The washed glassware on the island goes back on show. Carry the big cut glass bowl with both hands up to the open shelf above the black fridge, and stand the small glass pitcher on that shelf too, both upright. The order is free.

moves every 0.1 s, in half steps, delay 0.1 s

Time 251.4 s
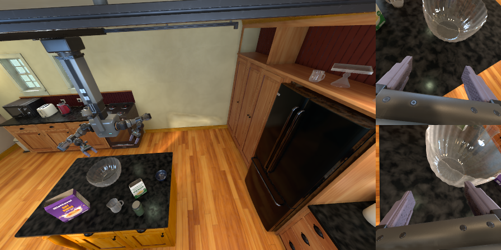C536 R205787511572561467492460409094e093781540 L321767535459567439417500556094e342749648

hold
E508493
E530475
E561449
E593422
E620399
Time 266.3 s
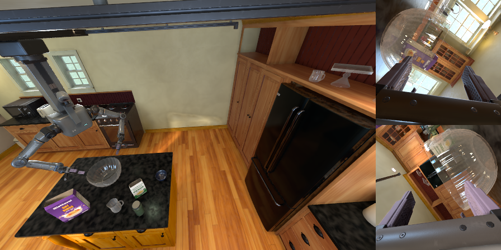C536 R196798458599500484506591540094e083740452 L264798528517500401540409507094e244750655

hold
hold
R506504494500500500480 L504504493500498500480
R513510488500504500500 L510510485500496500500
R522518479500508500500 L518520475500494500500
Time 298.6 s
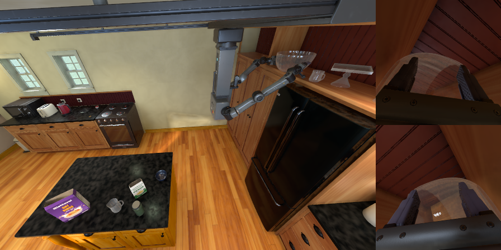C536 R781585587587497549482591537074e671645553 L777585668592497460514409539074e664646696

R469492491500500500460e527536485 L471494507500500500460
R455496494500500500460 L460496503500500500460
R444498497500500500460 L448498498500500500460
R438500500 L439498495500500500460
R435500503 L435500492500500500473
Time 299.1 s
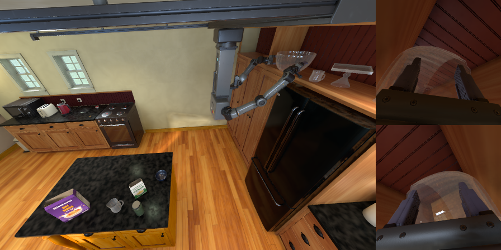C536 R768584585587497549483591537064e678656550 L764584669592497460513409539043e670656701

R431500505500498500466 L432500489
R432498507 L433500487
R436500515 L438498479
R441500522 L444498472
R454498533 L459500462
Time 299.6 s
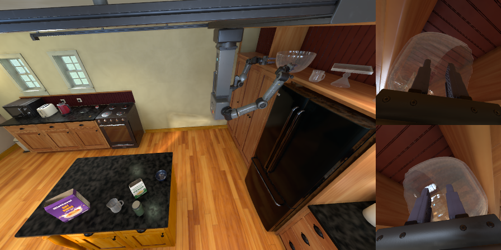C536 R751584588587497549483591537030e680660550 L748584665592496460513409539030e673660701

R469498542 L473500455
R487500540 L489500453
R501500531 L503500458
R515500511 L518500469
R528500496 L528498477
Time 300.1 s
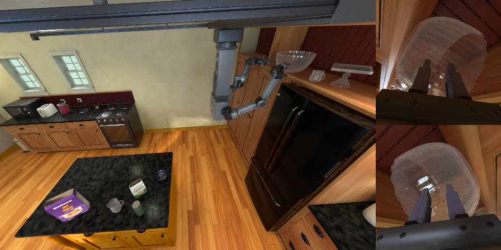C536 R746584597587497549482591537030e681660555 L744584654592497460513409539030e673659696

R534500488 L533500482
R534498486500500500500 L535500482
R533500484 L537500483
R534500486 L535500484
R534500486 L535500484
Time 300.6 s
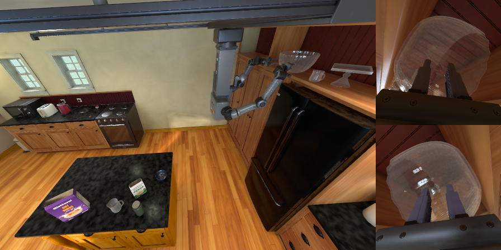C536 R757584593587497549482591536030e680659552 L754584648592497460514409539030e673658694

R533500484 L535502484
R533500484 L533502484
R534500486 L535502484
R534500486 L535500484
R534500486 L535500484
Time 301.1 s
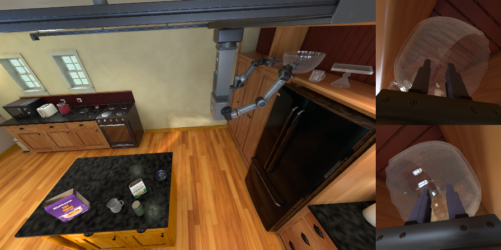C536 R765584589587497550482591536030e678656550 L763584644592497460513409539030e672656690

R532500487 L532500487
R528500489 L528500487
R519498494 L517498492
R507498494
R486496493 L486496503
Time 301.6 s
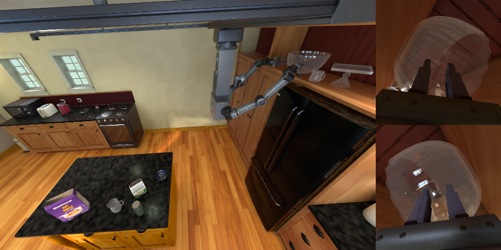C536 R772584586587497550482591536030e676653550 L770584641592497460514409539030e670652687

R464492486500500500540 L465492510500500500540
R442488480500500500540 L442488515500500500540
R429486475500500500540e504510489 L426486519500500502540
R424486474500500500540 L422484520500500502540
R429486477500500500540 L426484519500500500540
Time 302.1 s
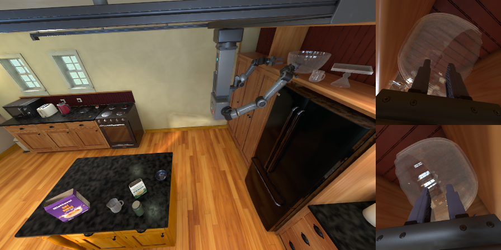C536 R758581581587497549483591537044e677656547 L756581645592497460514409539044e671655691

R445488482500500502540 L444490515500500500540
R464492488498500502528 L465494508500500500528
R484496493 L484496504
R496500499500498500500
L500500500
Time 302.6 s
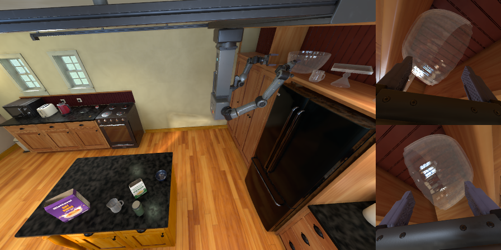C536 R747579578587498549482591536094e675653545 L745579648592497460513409539094e671654693

R500500500500500500500
hold
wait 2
B497499499
B492497497
R500500500 B486495495
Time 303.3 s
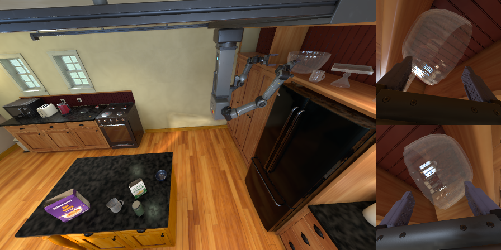C536 R747579577587498549482591536094e674653544 L744579647592497460514409539094e670654692

B480492493
B475490492
B469489490
B464487488
B460485486
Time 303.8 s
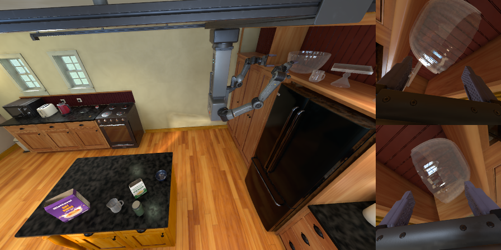C536 R732579567589498546483591537094e656653535 L731579636590497457515409538094e657654683

B455484485
B451483483
B447481482
B444479481
B441478480
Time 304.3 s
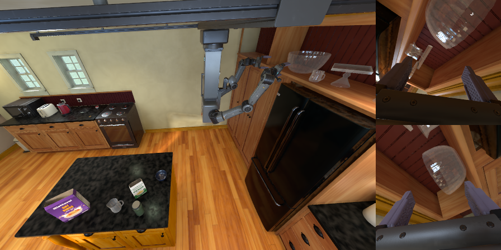C536 R701579547591498541486591538094e622653520 L706579617587497452517409537094e633654667

B438478479
B436478478
B434477477
B433476477
B433476477
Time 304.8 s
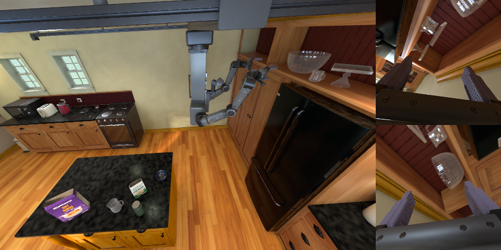C536 R660579524594498533489591539094e578653504 L670579593583497444520409536094e601654649

B433476478
B433476478
B433476477
B435477478
B438478479
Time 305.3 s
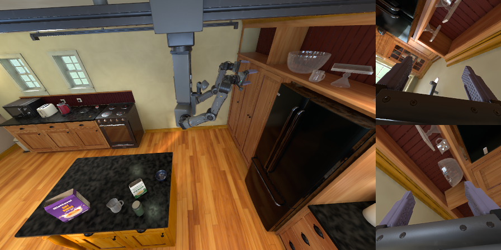C536 R613579504597498524492591540094e531653491 L630579572578497437523409534094e567654634

B440479480
B442479480
B446480481
B450482483
B454484484
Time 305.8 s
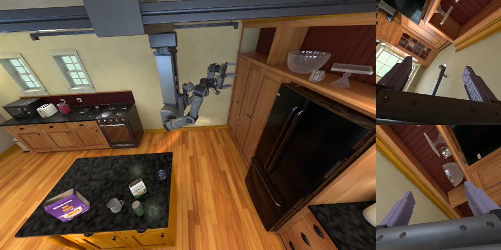C536 R572579490599498517495591540094e490653484 L594579557573497431526409532094e537654623

B458485485
B462486487
B467488489
B473490491
B478492493
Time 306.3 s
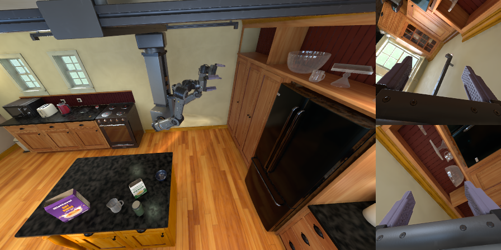C536 R545579483599498512497591541094e464653481 L569579548569497428527409530094e517654618

B483494495
B489496496
B495498498
B498498499
B496495498
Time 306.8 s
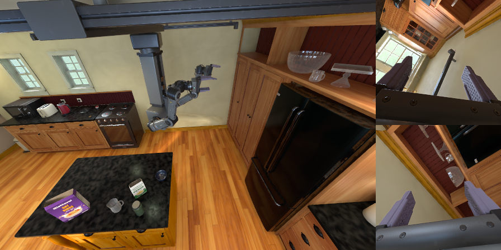C536 R536579481599498510498591541094e457653480 L562579546568497427528409530094e512654617

B491491496
B486487494
B481483492
B477478490
B473475488
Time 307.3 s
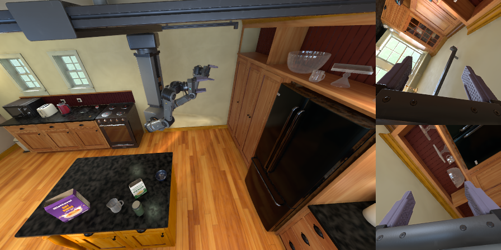C536 R525579474600498508499591541094e443653474 L552579539566497425529409529094e502654610

B469472487
B466468485
B463465484
B460463483
B457461481
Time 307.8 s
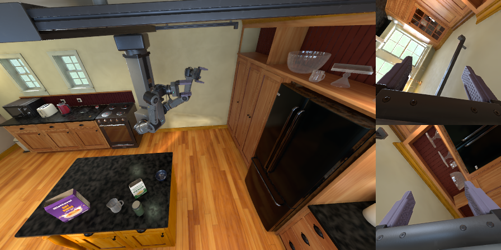C536 R491579457600498502502591541094e412653463 L522579520561497421530409527094e478654595

B454458480
B452456479
B450454479
B449453478
B448453478
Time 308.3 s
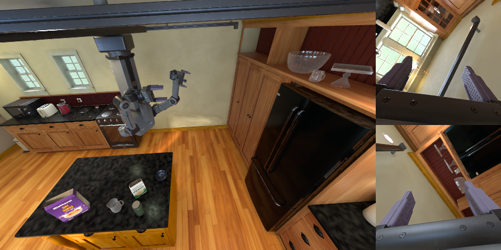C536 R451579440600498494504591540094e368653450 L486579500556497417532409525094e445654576

B448452477
B447452477
B447452477
B448452477
B449453478
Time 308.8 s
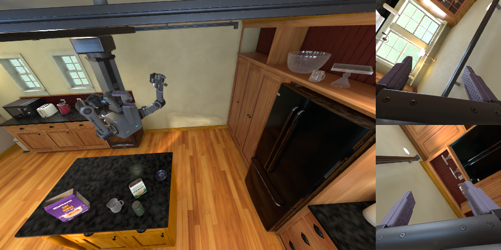C536 R400579423599498486508591540094e319653441 L441579480548497412534409522094e406654559

B450455479
B452456479
B454458480
B457460481
B459462482
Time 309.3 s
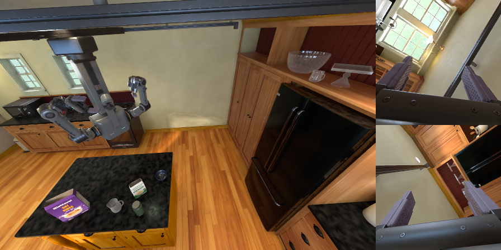C536 R353579412597498478511591539094e274653436 L398579465541497409536409519094e371654547

B462465484
B466468485
B470472487
B473475488
B477479490
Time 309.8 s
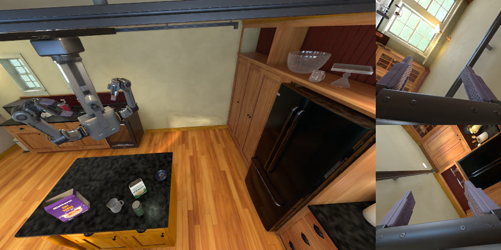C536 R318579406596498472513591538094e242653435 L367579456535497407537409517094e346654540

B481482492
B486486494
B490491495
B494495497
hold
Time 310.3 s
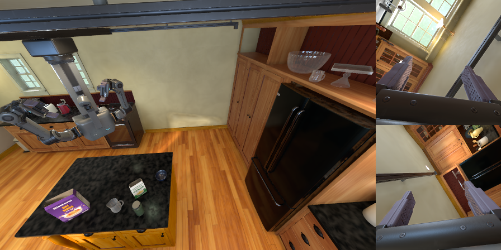C536 R303579404595498469515591538094e230653435 L353579453533497406538409516094e335654538

hold
hold
hold
hold
R503510495497500501500
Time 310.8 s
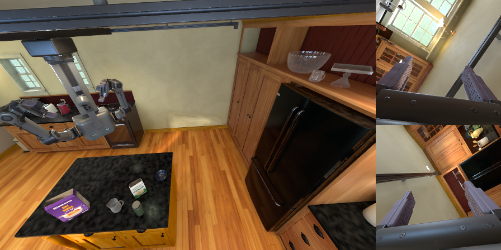C536 R303579404595498469515591538094e230653435 L352579453533497406538409516094e335654538

R507524488494498499500
R513542477488496498500
R519560471483496497500
R524578470477496496500
R526590474472494496500
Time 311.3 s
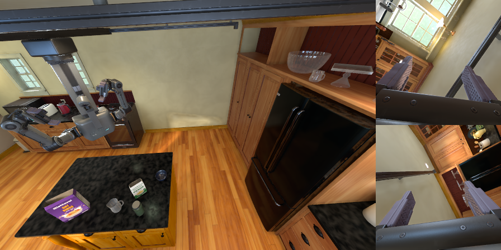C536 R307593398596492473516595525094e234671428 L352579453533497406538409516094e335654538

R525598480471496498500e518618476
R524600486471496498500e515622486
R520602493470496497500e507624492 Le500500500
R514602499471498495500
R511602504471502495500
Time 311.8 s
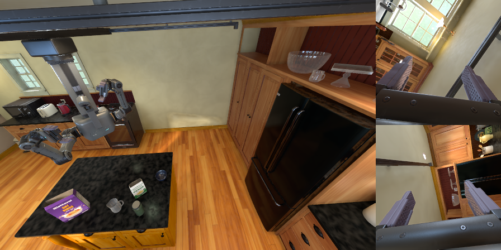C536 R312621395596482480518598498094e236705424 L352579453533497406538409516094e335654538

R509604505468504496500
R504604505468506496500e481624526
R499604506470508497500e480618535
R495606504471510498500e473612540
R494606499473512499500e464604544
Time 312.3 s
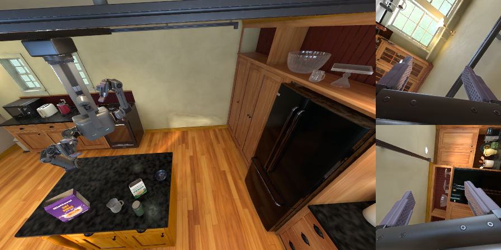C536 R313650396594473480520593468094e230739431 L352579453533497406538409516094e335654538

R495606497474516501500e461596549
R495606493475518504500e459586552
R496606491477518508500e457576551
R496606486478520510500e457566551
R500608484480520511500e458558550
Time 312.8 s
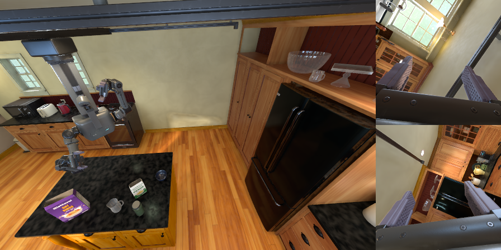C536 R311680394591472471508583445094e218762445 L352579453533497406538409516094e335654538

R500608484482518515500e460548546
R501610482483516518500e462540543
R503610483485516519500
R503610486486516520500
R502610488487514523500
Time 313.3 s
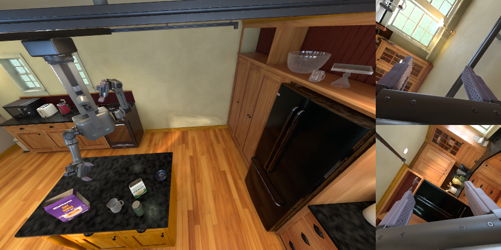C536 R312710390590481460485573433094e207773457 L352579453533497406538409516094e335654538

R502610488488512525500e471520532
R501610489488512525500
R501612494489510524500
R498610496488508525500
R497610498490506526500e474510522
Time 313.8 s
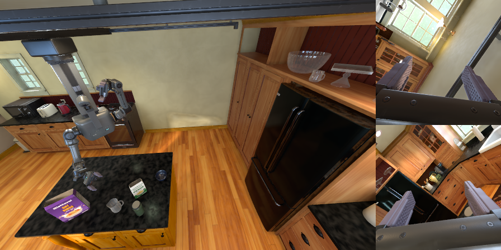C536 R312744387588499452460556427094e198777464 L352579453533497406538409516094e335654538

R496610500490506526500e478510522
R494612503489504528500e476508518
R490612506489502528500e473506515
R487610506489502528500e474504513
R483612509489502531500e475504511
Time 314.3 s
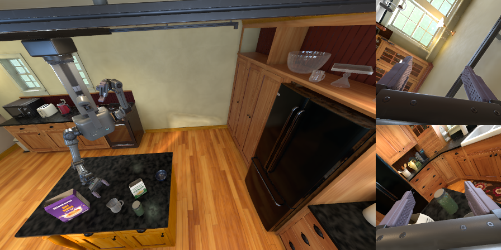C536 R310772388584515448447537424094e191779469 L352579453533497406538409516094e335654538

R480610511490500529500e476502509
R477608512490498529500e477500508
R476608514488498530500e478500506
R473604515488496530500e478500506
R472594516491496527500e478496499
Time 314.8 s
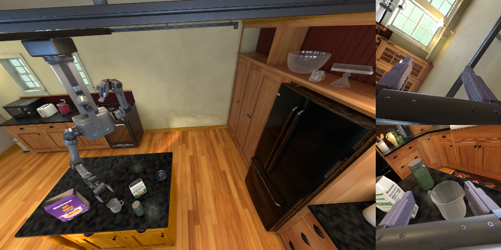C536 R303802392578533447441512420094e185779471 L352579453533497406538409516094e335654538

R474578513492498523500e475490483
R482556508495498518500e479492484
R486536504497498510500
R495516502
R498506503501500503500
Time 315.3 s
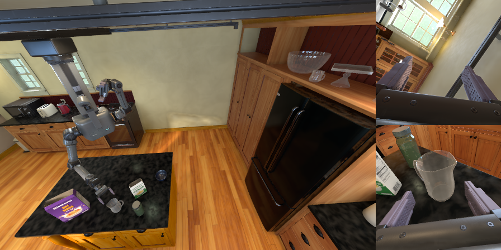C536 R298816394575540447442500419094e181778469 L352579453533497406538409516094e335654538

hold
R500498500500500500500
R501500498
R505504496500498500500
R509510492500494500500
